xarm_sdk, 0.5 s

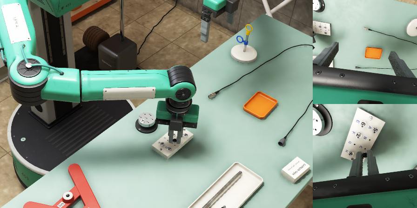R 677 -171 49, 0 -1 -100, 82 57 0, 11. L 611 71 270, 0 0 -100, 0 100 0, 110. Camera 1256 -955 1150, -45 54 -71, 74 67 4
right.set_servo_cartesian([676.6, -170.6, 49.4, -179.8, 0.6, 124.9])
right.set_gripper_position(82)
left.set_servo_cartesian([611.0, 70.7, 270.4, 179.9, -0.1, 180.0])
left.set_gripper_position(850)

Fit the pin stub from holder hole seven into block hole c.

right.set_servo_cartesian([677.1, -169.0, 43.9, -180.1, 0.9, 122.4])
right.set_gripper_position(2)
left.set_servo_cartesian([610.7, 70.6, 270.5, 179.9, 0.0, 180.0])
